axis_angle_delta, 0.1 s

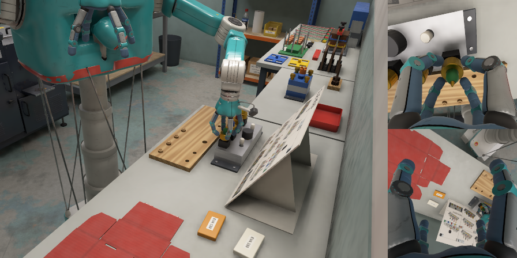R 416 -199 1242, 0 0 -100, 0 100 0, 126, tips 0 -73 123, 72 0 123, 0 72 123, -72 0 123. L 492 187 902, 1 0 -100, 77 -63 0, 39, tips 0 26 123, 26 0 123, 0 -26 123, -26 0 123. Base. Camera 1009 -571 1434, -57 65 -50, 73 68 6

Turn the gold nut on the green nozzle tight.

left position: 0.0 0.0 0.0; rotation: -0.02 -0.01 1.00 28.5; gripper: 3.9; thumb: 0.0 0.0 0.0; index: 0.0 0.0 0.0; middle: 0.0 0.1 0.0; ring: 0.1 0.0 0.0
base: 0.0 0.0 0.0
